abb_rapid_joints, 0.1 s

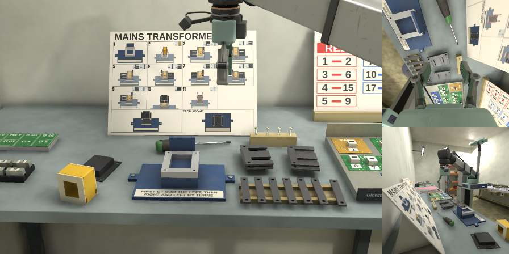R joints 53 100 188 188 0 -100 -45, 545 -659 211, -1 0 -100, -15 -99 0, 66. Torso joints 608. Base. Camera 566 285 505, 6 -91 -41, -100 -6 -2
MoveAbsJ [53.0,99.7,188.1,188.1,-0.4,-99.8,-44.7], vmax, fine, tool0;
g_MoveTo 66.0;
Set_torso [608.1];
Set_base [0.0,0.0,0.0];

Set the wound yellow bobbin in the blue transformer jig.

MoveAbsJ [47.4,97.7,191.2,191.2,0.1,-98.0,-37.5], vmax, fine, tool0;
Set_base [0.1,0.0,0.0];
